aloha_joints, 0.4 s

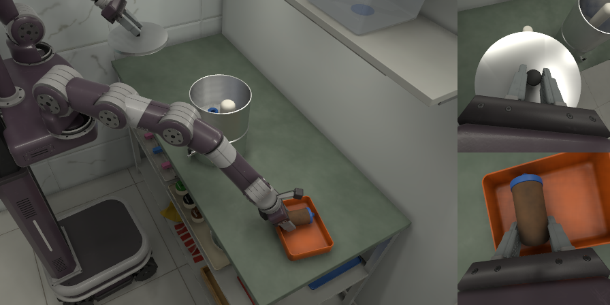R joints 49 93 -11 55 48 21 109, 520 -630 27, 50 -18 -85, -34 -94 0, 48. L joints 3 -19 33 129 -90 -24 -119, 395 115 344, 56 -37 -74, -56 -83 0, 27. Torso joints 770. Base. Camera -35 -1073 1051, 40 55 -73, 84 -55 4
[0.049, -0.324, 0.579, 2.259, -1.563, -0.413, -2.083, 0.29, 0.857, 1.625, -0.188, 0.956, 0.840, 0.359, 1.896, 0.51, 0.770, 0.000, 0.000, 0.000]

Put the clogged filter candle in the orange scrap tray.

[0.052, -0.327, 0.576, 2.263, -1.566, -0.415, -2.081, 0.00, 0.857, 1.618, -0.185, 0.959, 0.839, 0.359, 1.896, 0.49, 0.770, 0.000, 0.000, 0.000]
